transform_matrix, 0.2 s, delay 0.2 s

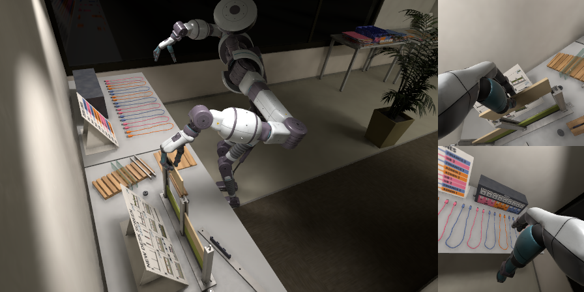R 562 -407 351, 0 0 -100, 100 0 0, 119, tips 21 -14 152, 30 130 154, 6 130 155. L 405 768 352, 0 6 -100, -91 -42 -3, 2, tips 21 -47 153, 30 -69 155, 6 -70 154. Base. Camera 309 1618 1150, -9 -77 -63, -100 5 8
right matrix: 0.000 1.000 0.000 0.562 1.000 0.000 0.000 -0.407 0.000 0.000 -1.000 0.351; gripper: 0.119; thumb: 0.021 -0.014 0.152; index: 0.030 0.130 0.154; middle: 0.006 0.130 0.155
left matrix: 0.424 -0.905 0.002 0.405 -0.904 -0.424 0.056 0.768 -0.050 -0.025 -0.998 0.352; gripper: 0.002; thumb: 0.021 -0.047 0.153; index: 0.030 -0.069 0.155; middle: 0.006 -0.070 0.154
base: 0.000 0.000 0.000

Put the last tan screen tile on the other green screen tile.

right matrix: 0.000 1.000 0.001 0.562 1.000 0.000 0.000 -0.407 0.000 0.001 -1.000 0.351; thumb: 0.021 -0.013 0.152
left matrix: 0.428 -0.904 0.019 0.406 -0.903 -0.427 0.036 0.767 -0.025 -0.033 -0.999 0.331; gripper: 0.000; thumb: 0.023 -0.063 0.147; index: 0.030 -0.057 0.150; middle: 0.007 -0.065 0.152
